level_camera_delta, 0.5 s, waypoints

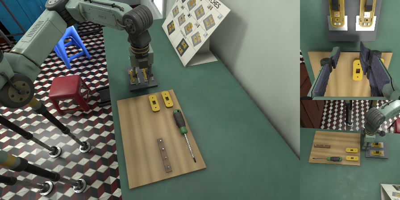R -40 471 452, 0 100 1, 97 0 24, 41. Camera 552, -2 81 59, 100 2 0

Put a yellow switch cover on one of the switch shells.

R546520421500500500500
